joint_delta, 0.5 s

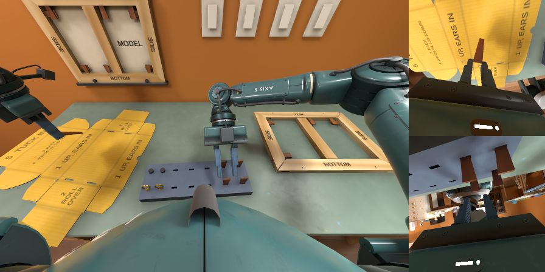R joints 97 20 -108 95 -36 97 65, 285 -60 886, -80 -6 -60, 7 -100 1, 29. L joints 130 82 -119 107 -81 99 -6, 381 428 936, 0 0 -100, -50 -87 0, 19. Torso joints 289. Base. Head 0 47. Camera 109 0 1216, 68 0 -73, 0 -100 0

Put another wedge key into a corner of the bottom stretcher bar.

R469499486486476484479499 L500500500500500500500481 B500500500
